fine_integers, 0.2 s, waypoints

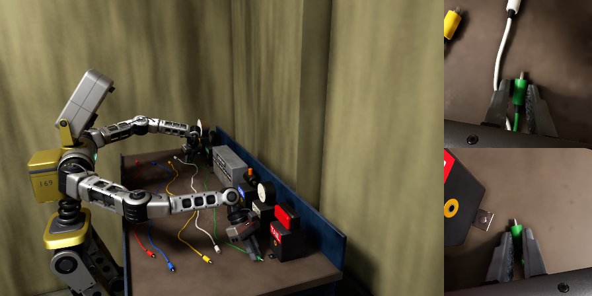R 599 -547 15, 27 -42 -87, -84 -54 0, 12. L 571 386 14, -15 40 -91, 94 34 0, 20. Base. Camera 256 -1379 699, 27 91 -33, 95 -30 -4
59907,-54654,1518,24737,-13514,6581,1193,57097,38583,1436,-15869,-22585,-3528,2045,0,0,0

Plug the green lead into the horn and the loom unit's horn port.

59915,-54686,1492,24739,-13517,6586,0,57094,38577,1438,-15878,-22588,-3524,45,-7,-7,-3
